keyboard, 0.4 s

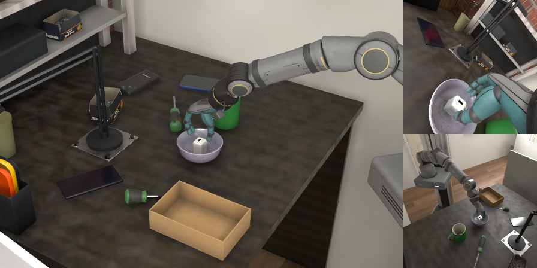R 7 890 1294, 0 100 -1, -82 1 57, 44, tips 13 10 105, 18 66 105, 4 67 105. Camera 963, 1 57 82, 100 -1 0

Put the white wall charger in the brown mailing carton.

> a1 f23 x14 thumb 0 5 0 index 0 -6 0 middle 0 -6 0
